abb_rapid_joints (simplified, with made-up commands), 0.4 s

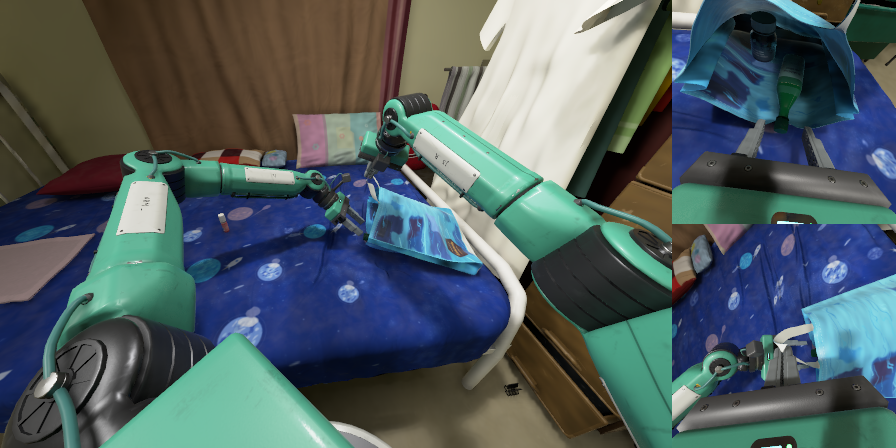R joints 98 -22 -70 45 -103 72 -140, 653 341 250, 30 50 -81, 51 -81 -30, 2. L joints 110 67 -126 93 -35 42 112, 644 356 63, 34 -68 -65, -89 -46 2, 55. Torso joints 161. Camera 123 56 507, 64 49 -59, 61 -79 0
T_ROB_R: MoveAbsJ [97.6,-22.0,-69.8,44.8,-102.5,71.7,-140.3], v10, fine, tool0;
T_ROB_R: g_MoveTo 1.6;
T_ROB_L: MoveAbsJ [110.5,66.8,-126.0,92.6,-34.6,42.4,111.8], v10, fine, tool0;
T_ROB_L: g_MoveTo 54.9;
Set_torso [160.6];

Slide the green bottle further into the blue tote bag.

T_ROB_R: g_MoveTo 0.1;
T_ROB_L: MoveAbsJ [108.7,65.2,-125.6,92.1,-33.9,40.8,111.3], v30, fine, tool0;
T_ROB_L: g_MoveTo 45.9;
